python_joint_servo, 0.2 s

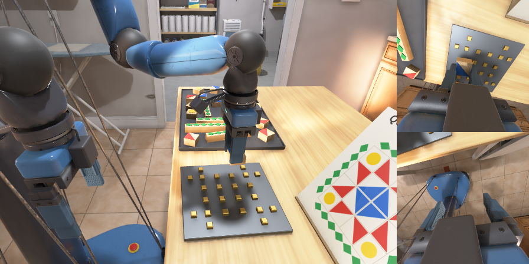R joints 10 -49 144 1 -89 -10, 171 -228 108, 10 0 -99, 0 -100 0, 94. L joints -37 16 88 0 -104 45, 439 -57 82, 0 1 -100, 14 -99 -1, 34. Torso joints 802. Base. Camera 348 -501 406, 2 85 -52, 100 -2 1
right.servo_j([0.179, -0.858, 2.513, 0.019, -1.555, -0.179])
right.gripper.move(0.094)
left.servo_j([-0.652, 0.277, 1.528, -0.006, -1.811, 0.786])
left.gripper.move(0.034)
torso.move(0.802)
base.move(0.000, 0.000, 0.000)

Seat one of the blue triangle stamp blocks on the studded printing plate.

right.servo_j([0.177, -0.859, 2.513, 0.019, -1.554, -0.178])
left.servo_j([-0.725, 0.338, 1.426, 0.000, -1.763, 0.834])
left.gripper.move(0.021)
